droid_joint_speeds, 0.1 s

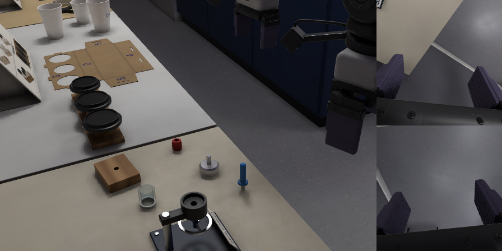R joints 19 117 -24 123 -70 71 15, 331 -489 220, 5 2 -100, 9 -100 -1, 94. L joints 103 18 -82 103 -76 97 21, 447 0 283, 1 -3 -100, -90 -43 1, 94. Torso joints 315. Camera 818 389 591, -29 -81 -52, -93 37 -6

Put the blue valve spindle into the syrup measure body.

[0.48, -0.61, -0.47, 0.14, -0.72, 0.20, 0.73, 0.00, 0.01, 0.00, 0.01, -0.01, 0.01, 0.01, 0.00, 0.00, -0.008]
